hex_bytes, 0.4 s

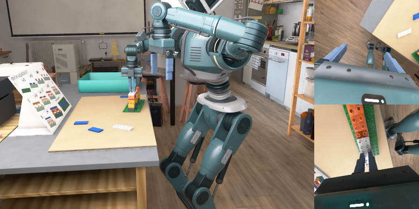R -140 367 1518, -3 100 0, 100 3 -9, 12. L 12 185 997, -1 100 0, -42 -1 91, 110. Base. Camera 487, 0 29 96, 100 2 0

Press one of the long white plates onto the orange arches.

7DD80370B7C47FC7E4E48800800800800800800000800800800
